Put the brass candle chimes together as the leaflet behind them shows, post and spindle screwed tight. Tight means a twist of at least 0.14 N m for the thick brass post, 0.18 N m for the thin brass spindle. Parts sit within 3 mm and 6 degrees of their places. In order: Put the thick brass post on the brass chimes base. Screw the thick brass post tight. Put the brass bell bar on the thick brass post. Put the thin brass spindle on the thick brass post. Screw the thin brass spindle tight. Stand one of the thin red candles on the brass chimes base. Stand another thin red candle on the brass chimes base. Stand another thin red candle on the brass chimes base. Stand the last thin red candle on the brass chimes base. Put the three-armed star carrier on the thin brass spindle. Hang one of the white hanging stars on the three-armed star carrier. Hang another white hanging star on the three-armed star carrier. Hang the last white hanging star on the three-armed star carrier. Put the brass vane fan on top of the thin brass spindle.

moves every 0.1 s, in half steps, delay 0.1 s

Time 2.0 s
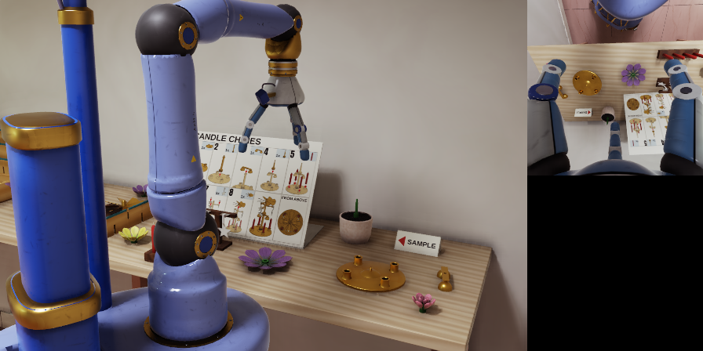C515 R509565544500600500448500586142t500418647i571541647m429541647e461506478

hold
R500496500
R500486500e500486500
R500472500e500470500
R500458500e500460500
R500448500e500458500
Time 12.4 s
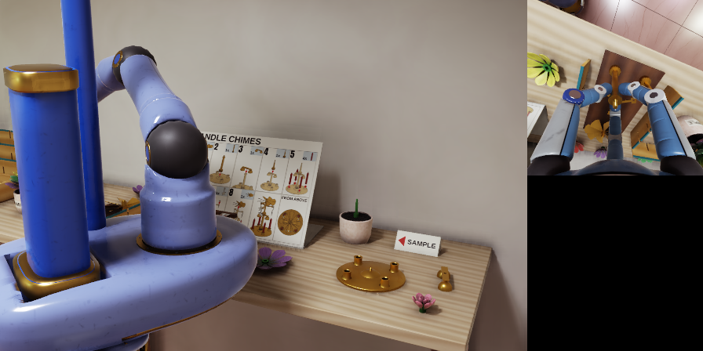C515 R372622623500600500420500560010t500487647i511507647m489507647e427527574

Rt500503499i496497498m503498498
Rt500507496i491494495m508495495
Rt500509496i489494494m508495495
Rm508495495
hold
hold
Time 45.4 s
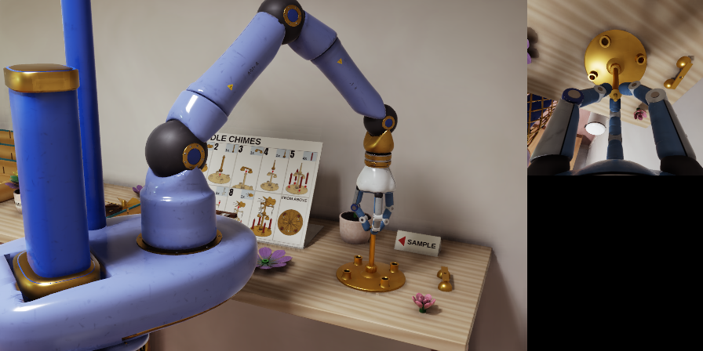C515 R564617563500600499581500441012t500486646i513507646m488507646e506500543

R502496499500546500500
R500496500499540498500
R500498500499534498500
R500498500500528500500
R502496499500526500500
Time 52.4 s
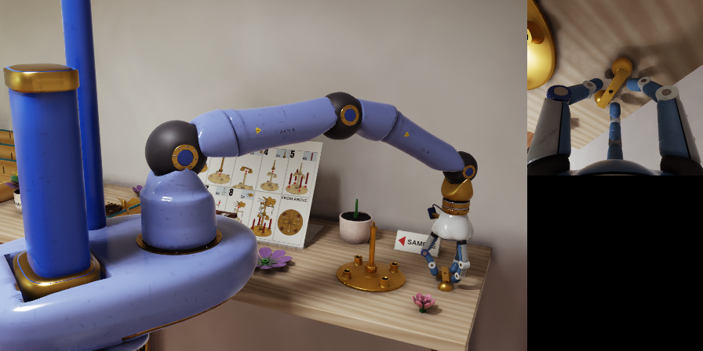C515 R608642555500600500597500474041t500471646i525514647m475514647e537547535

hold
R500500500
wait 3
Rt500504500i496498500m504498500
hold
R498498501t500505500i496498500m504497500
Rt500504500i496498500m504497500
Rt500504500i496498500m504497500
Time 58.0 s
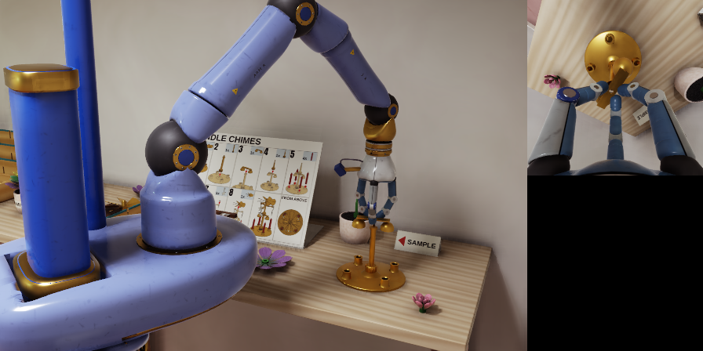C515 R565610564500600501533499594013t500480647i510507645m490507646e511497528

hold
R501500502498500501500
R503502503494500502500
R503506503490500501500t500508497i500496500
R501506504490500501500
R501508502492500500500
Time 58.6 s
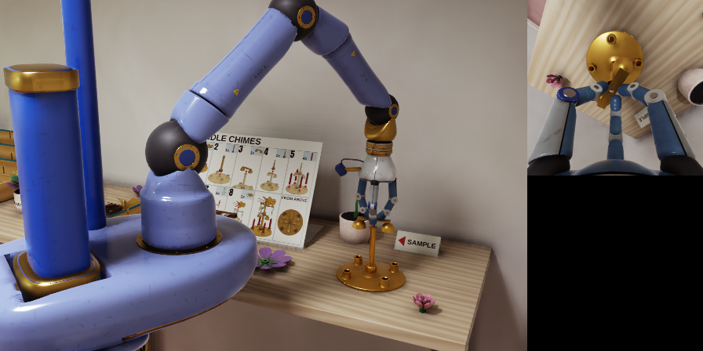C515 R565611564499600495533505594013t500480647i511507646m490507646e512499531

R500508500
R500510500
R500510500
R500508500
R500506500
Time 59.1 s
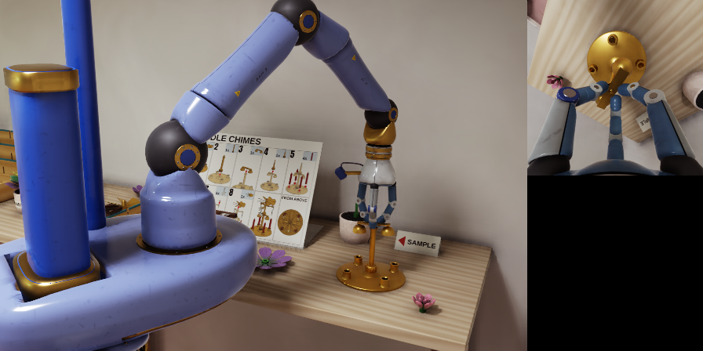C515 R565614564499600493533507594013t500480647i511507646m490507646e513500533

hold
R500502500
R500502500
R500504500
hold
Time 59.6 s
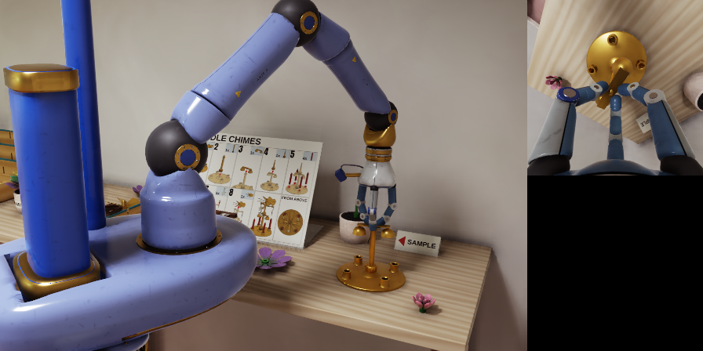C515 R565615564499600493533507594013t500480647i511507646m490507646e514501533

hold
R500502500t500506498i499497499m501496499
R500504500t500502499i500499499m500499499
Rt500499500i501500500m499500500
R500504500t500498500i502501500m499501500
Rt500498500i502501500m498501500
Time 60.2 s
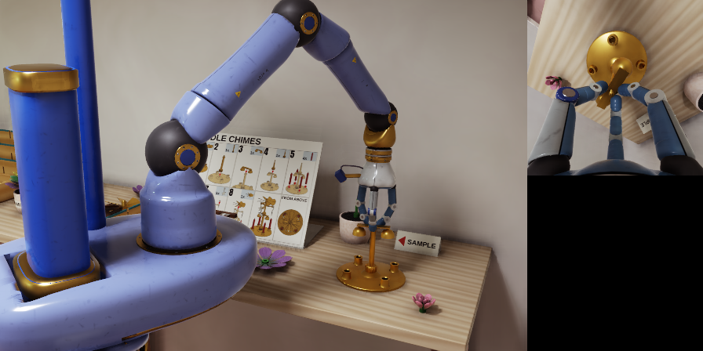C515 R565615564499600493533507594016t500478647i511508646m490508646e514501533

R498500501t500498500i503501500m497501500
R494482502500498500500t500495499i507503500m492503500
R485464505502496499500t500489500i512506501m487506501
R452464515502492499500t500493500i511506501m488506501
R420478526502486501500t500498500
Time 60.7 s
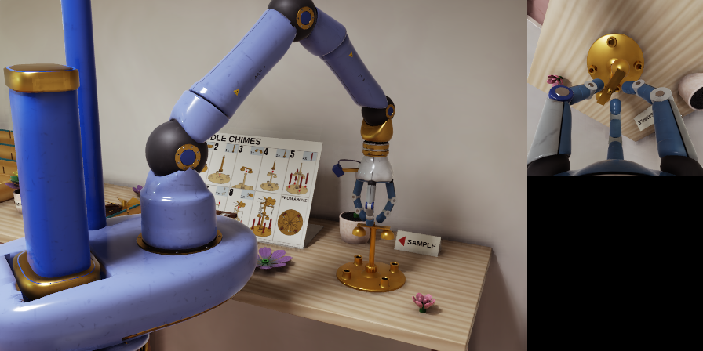C515 R560610566499600494530506595037t500469647i521513647m479513646e509496532

R406492533504484501500
R399502533504482501500
R397506532504482501500m499500500
R397506533504482501500
R403504532504484501500
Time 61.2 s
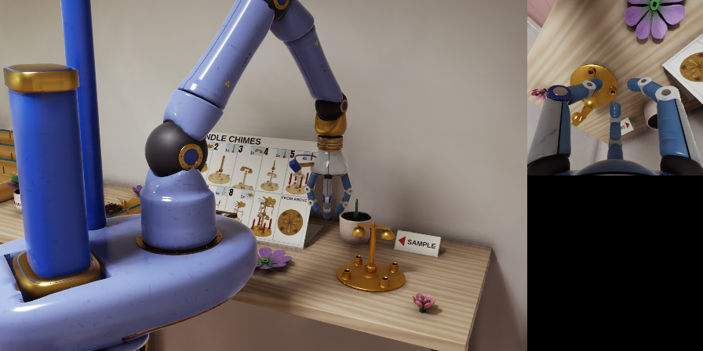C515 R533610575501600498514502599042t500471647i525515647m475515647e497489533

R411504529502486501500
R432504523502488501500
R456502513502492501500
R479500506
R492500502
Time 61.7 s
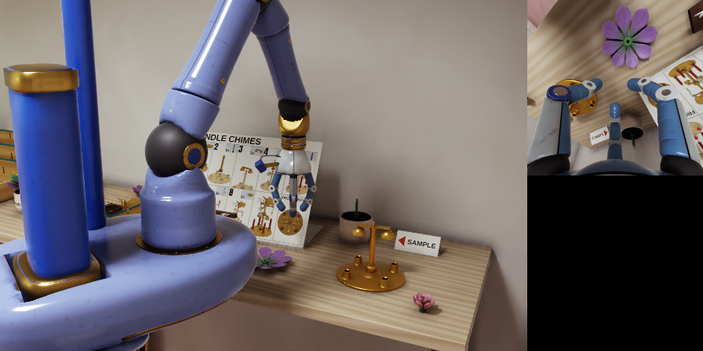C515 R517611581501600500505500600042t500471647i525515647m475515647e490486534

hold
hold
hold
B495504500
B488511500
B481517500
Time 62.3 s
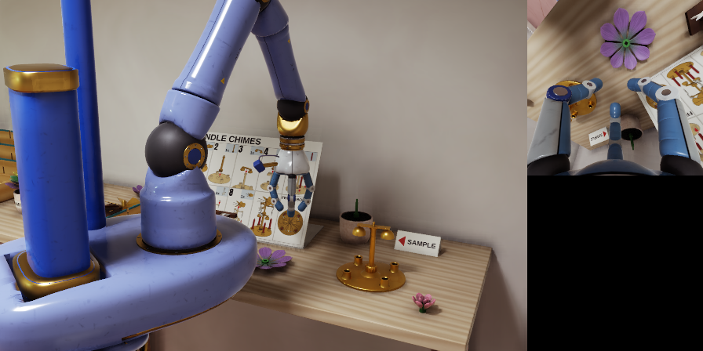C515 R516611581500600500505500600042t500471647i525515647m475515647e487486535

B476521500
B475522500
B478520500
B483515500
B491508500
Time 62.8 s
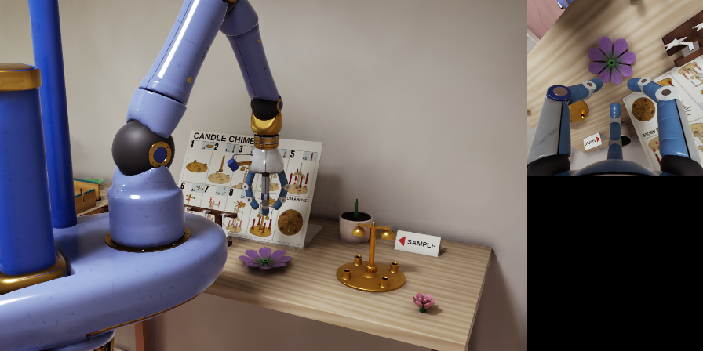C515 R499611584500600500505500600042t500471647i525515647m475515647e472486538

hold
hold
hold
hold
hold
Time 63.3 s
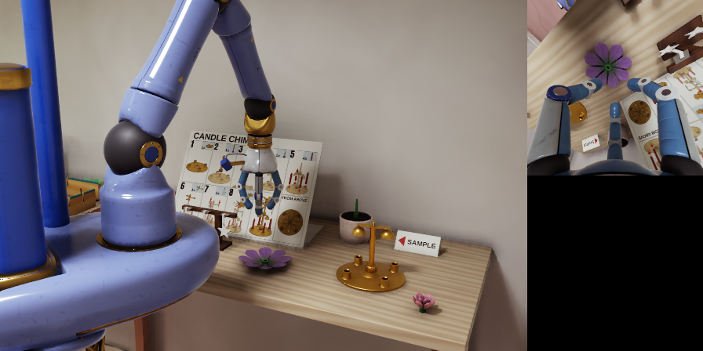C515 R497611584500600500505500600042t500471647i525515647m475515647e471486538

R483500505500498500500
R460500512500494500500
R436500522500490500500
R419502529500488500500
R405502531500488500500
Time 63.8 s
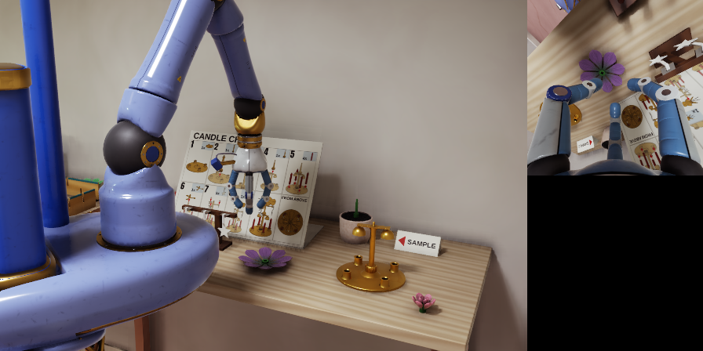C515 R487611587500600500500500600042t500471647i525515647m475515647e466485540

R399502533500486500500
R399500533500486500500
R401502532501486502500
R399502533501486502500
R400502535501486502500
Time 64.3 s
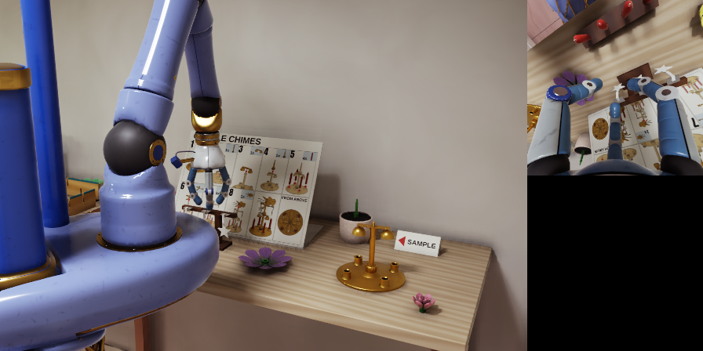C515 R460612597500600500487500599042t500471647i525515647m475515647e455486546

R402502534500486500500
R401502532500486500500
R399502533501486502500
R399502533501486502500
R402502534501486502500
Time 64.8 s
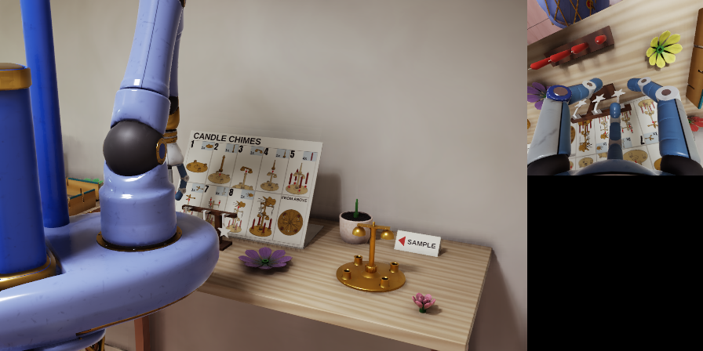C515 R433613606500600500474500597042t500471647i525515647m475515647e445489554

R400500535501486502500
R401500532501486502500
R401502532500486500500
R400502535502486499500
R400502535502486501500
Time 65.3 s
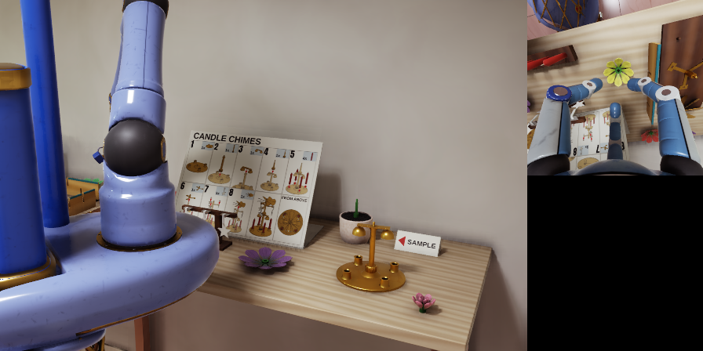C515 R406613615501600499461501592042t500471647i525515647m475515647e433497563

R399502533501486502500
R401502532501486502500
R401502532502486501500
R401502532502486501500
R400504535501486502500
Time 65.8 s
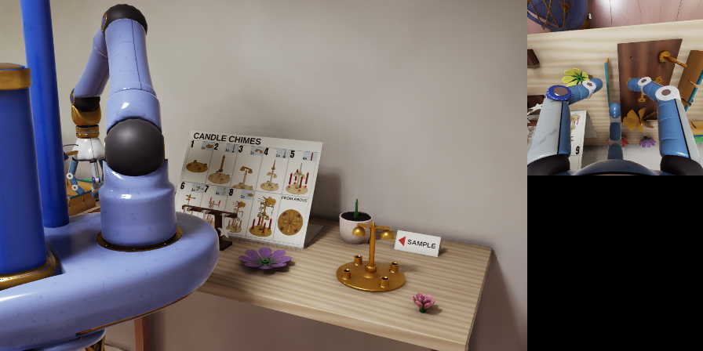C515 R378614624500600500450501586042t500471647i525515647m475515647e419509571

R402508534501486502500
R415514528502490501500
R432518523502494501500
R457520515
R478518509502498499500
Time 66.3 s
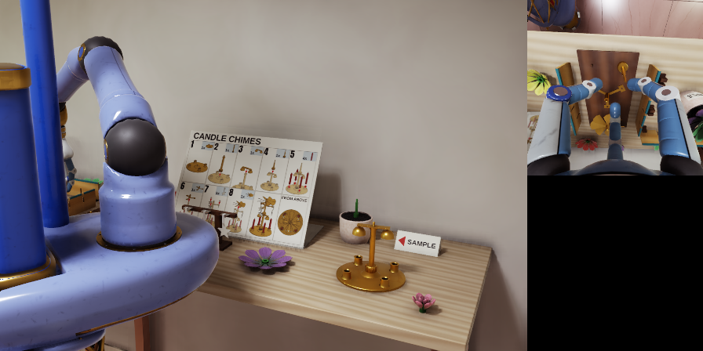C515 R356617632500600499442501581042t500471647i525515647m475515647e405526575

R493510504
R498504501
hold
hold
hold
R499512498t500501500i500499500m501499500
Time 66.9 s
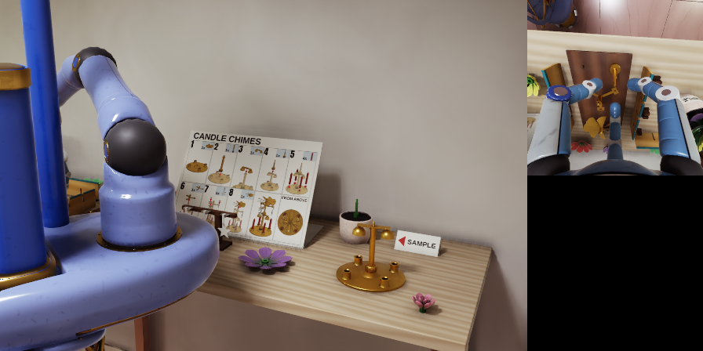C515 R354619633500600500441500581042t500471647i525515647m475515647e404527576

R499526496
R499542498501500502500t500501500
R499552498
R500556500
R500558500
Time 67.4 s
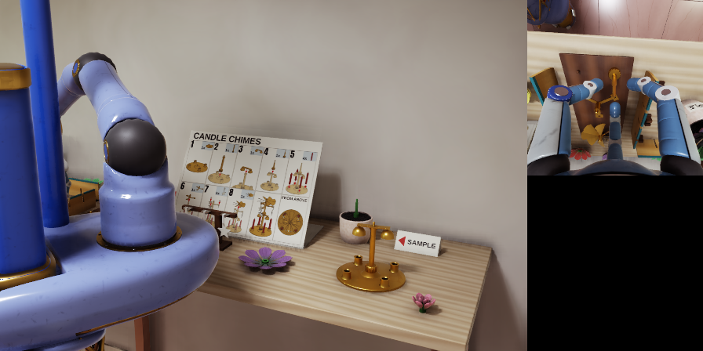C515 R354629632500600500441500581040t500472647i525514647m476514647e403533577

R500554500
R500550500
R502540499
R501526502
R501512502
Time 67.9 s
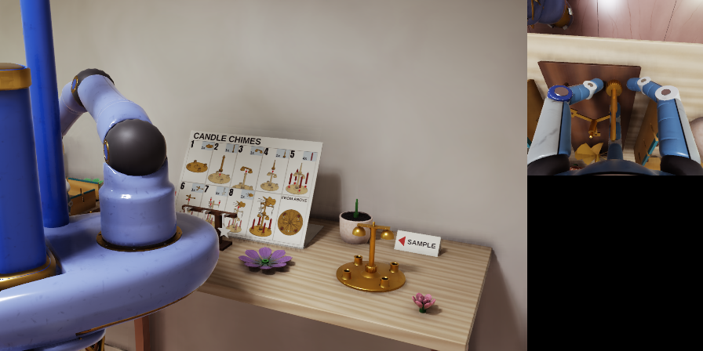C515 R354642632500600500441500581040t500472647i525514647m476514647e402541579

hold
hold
hold
Rt500505500i495497500m504498500
hold
Rt500505500i495497500m504498500
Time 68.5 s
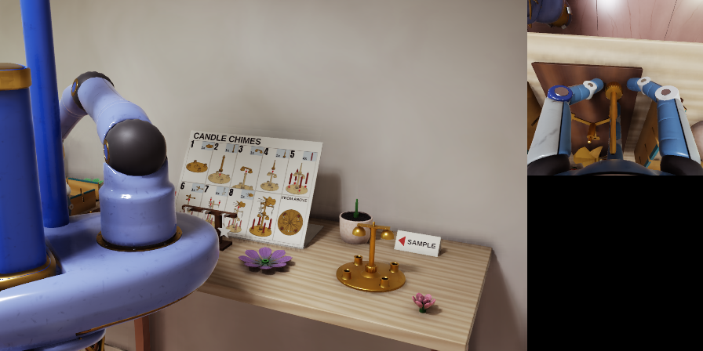C515 R354643632499600500441500581036t500474647i523513647m477513647e402541579

Rt500505500i495497500m504497500
Rt500505500i495497500m504497500
Rt500501500i495497500m504497500
Rt500499500i494497500m505498500
R500500500i499500499m505498500
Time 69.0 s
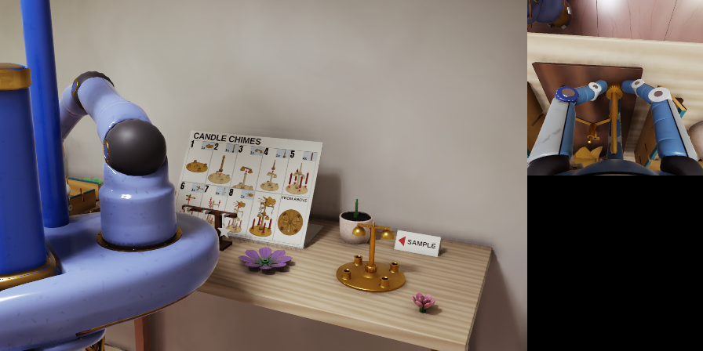C515 R354643632499600500441500581025t500478647i517509648m483509647e402541579

Rt500504499i496498498m502499499
Rt500508497i491495495m507496496
Rt500510496i487493494m510495494
hold
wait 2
R502478499
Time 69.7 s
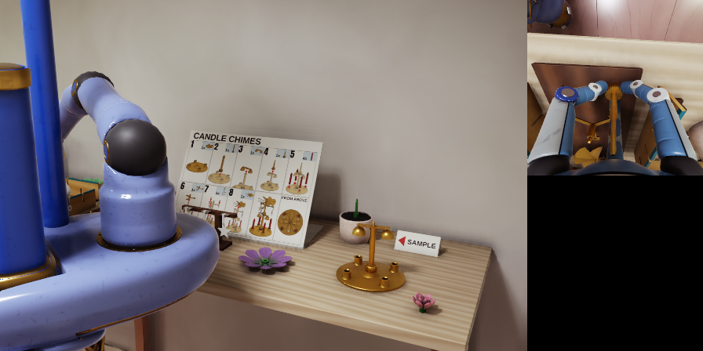C515 R354643632499600500441500581022t500479646i515509647m484509646e401541579

R506454498
R529436491500494500500
R555432481500488500500
R580440474500484500500t500510496i487493493m512494494
R593454468498482501500i485493492m513493493
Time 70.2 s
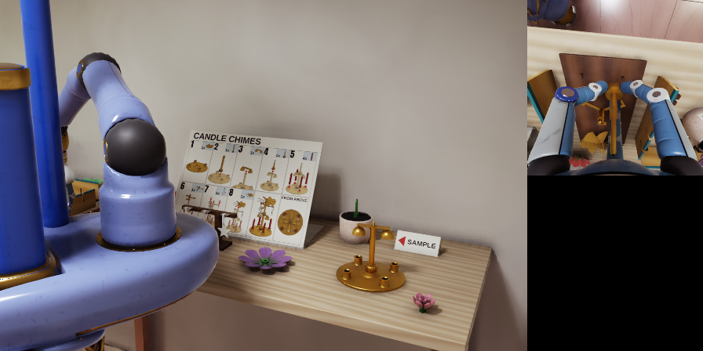C515 R362630630499600501437499577021t500479646i515509647m484509646e411523577

R600466465498480499500t500511496i485492492m514493493
R605474466498480499500
R607476465498482499500
R607478465498482499500t500511495
R604478464498482499500
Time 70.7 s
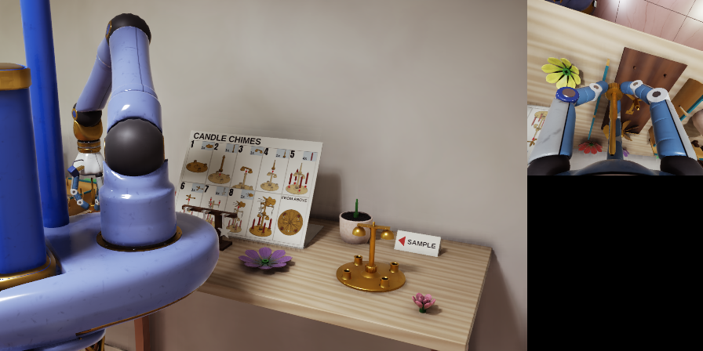C515 R390622621499600501424499565021t500480647i515509647m484509646e430505570

R604478464498482499500
R605480466498480499500
R607482465498480499500
R606482463499482498500i484493492
R604480464500482500500
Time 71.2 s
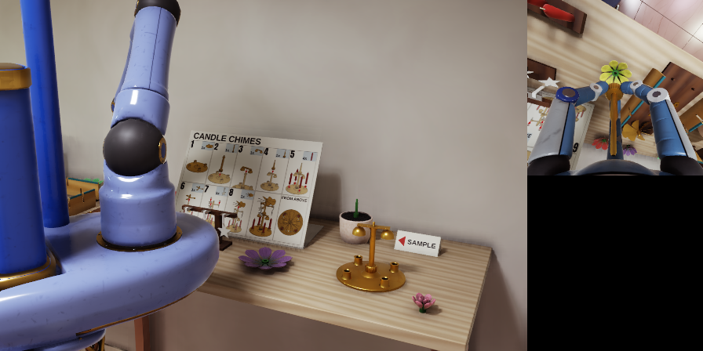C515 R418617611499600500414499551021t500480646i515509647m484509646e447494560

R605482466498482501500
R605484468498482499500
R605484466499482498500
R604484464499482498500
R604484464498482499500
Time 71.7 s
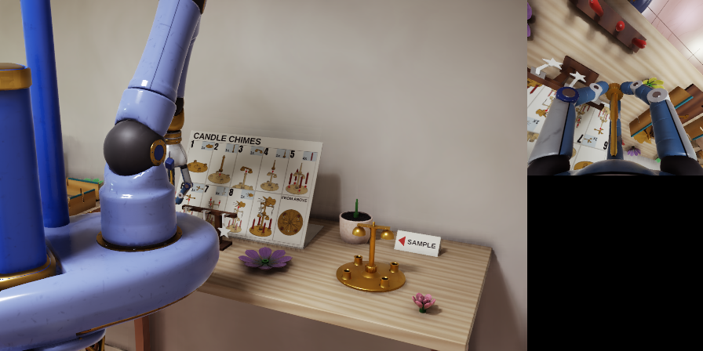C515 R446612602499600501407499536021t500480646i515509647m484509646e462488548

R605486466498482499500
R605486466500482500500
R605488466500482500500
R605488466499482498500
R605488466499482498500
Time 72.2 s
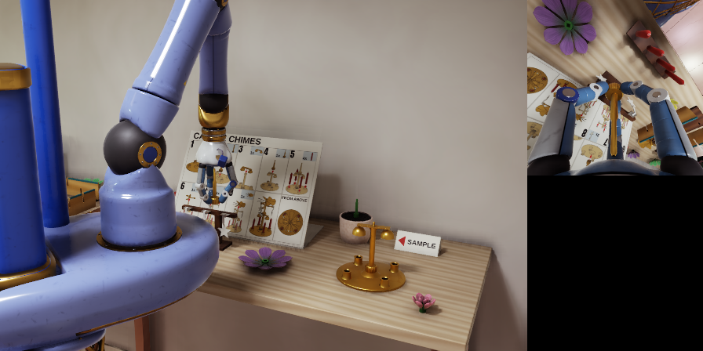C515 R475608592499600500402499519021t500480646i515509647m484509646e473486536

R605488466499482498500
R605490466500482500500
R605490466500482500500
R605490466499482498500
R605492466499482498500
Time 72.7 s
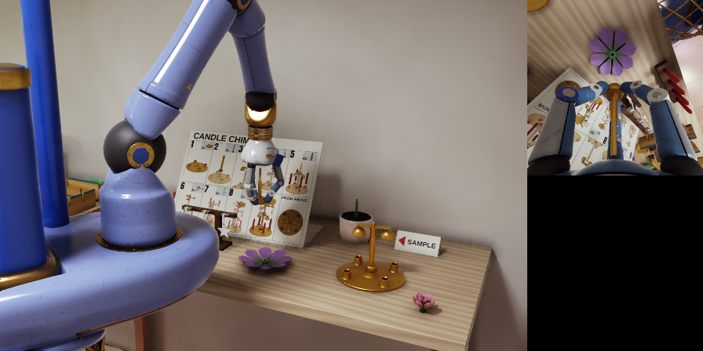C515 R503606583499600500400499502021t500480646i515509647m484509646e484488525

R605494466499482498500
R605492466499482498500i484493492m513493494
R605492466500482500500
R605494468500482500500
R605496468499482498500
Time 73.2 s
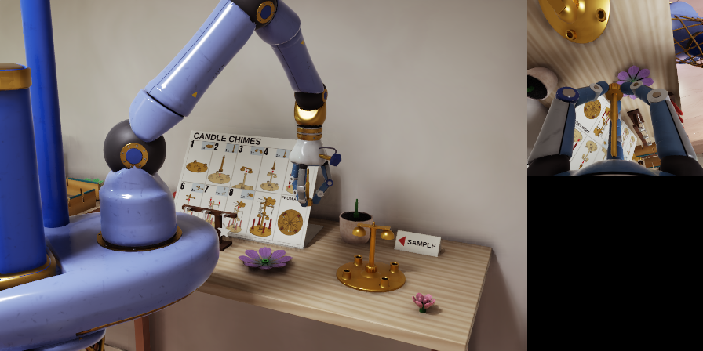C515 R532604573499600500401499485021t500480646i514510647m484509647e496496518

R605498466501482498500m515493493
R603500467501482498500
R593506469499486498500
R580514474499490498500
R554518484
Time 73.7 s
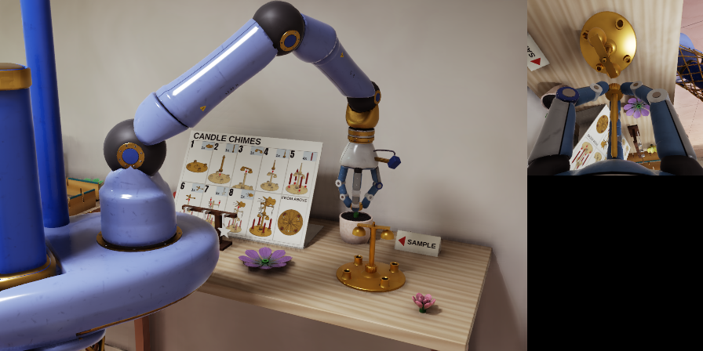C515 R559604564499600499405499470021t500481646i514510647m484510647e508508514

R527516492
R508510498
R502504501
R501502502
hold
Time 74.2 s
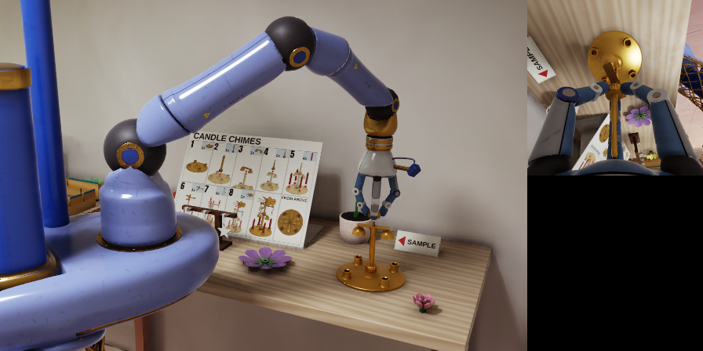C515 R565608563500600500405500469021t500481646i514510647m484510647e510511514

hold
Rt499509496m515494493
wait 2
R499500498
R499504496
R497508497
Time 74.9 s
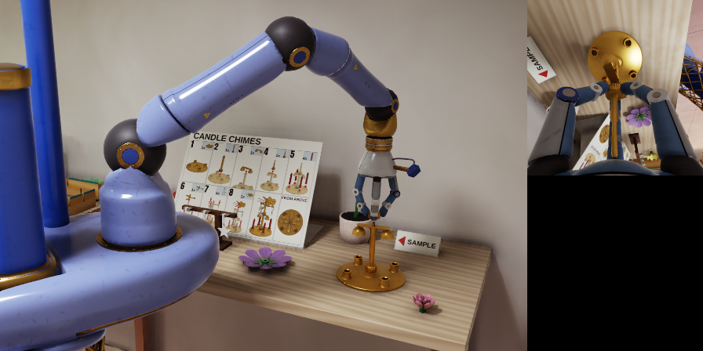C515 R565608563500600500405500469021t500481646i514510647m484510647e510511514

R498508499
R498508499
R499508498
R500508500
hold
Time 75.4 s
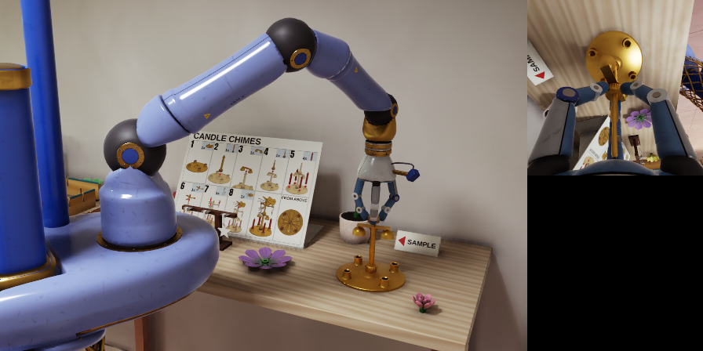C515 R564611562500600500405500469021t500481646i514510647m484510647e510511514

R500502500
R500502500t499509496i485493492m516494492
R500504500
hold
R498502501
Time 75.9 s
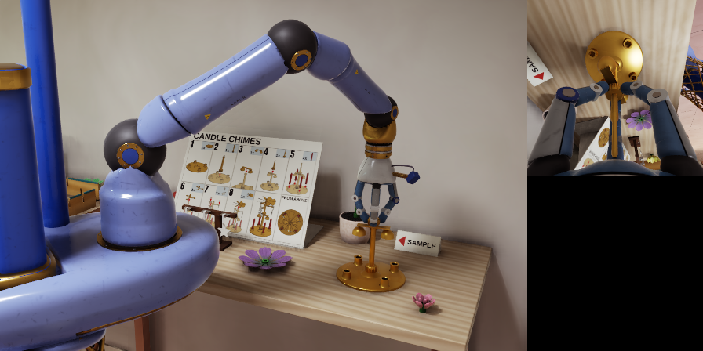C515 R564612562500600500405500469021t500481646i514509647m484510647e510512514

hold
hold
R498500501500544500500
R498500501500588500500
R500500500500606500500
R500500500500608500500
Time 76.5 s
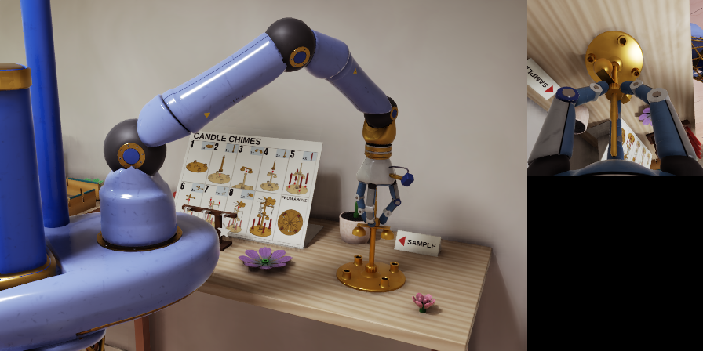C515 R564612562500600500401500510021t500480646i515509647m485510646e509510517

R500500500499608498500
R500500500500606500500
R500500500500606500500
R500500500498608501500t499509497i484495493m514493493
R500500500498608501500
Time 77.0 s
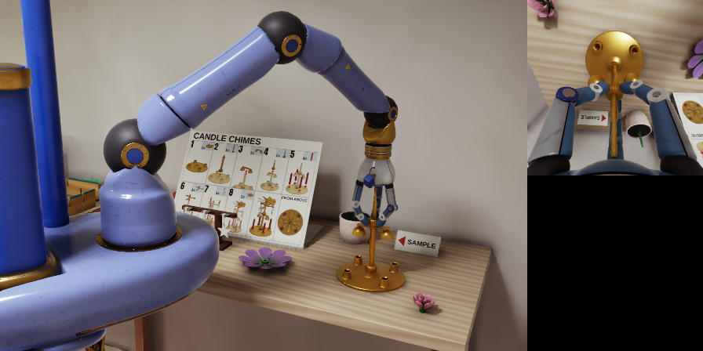C515 R564612563500600500456500590021t500481646i515509647m485511646e505508525

R499500498500606500500
R499500498499606498500
R499500498498608499500
R500500500498608501500
R499500498500606500500t499507497i484495492m514491493
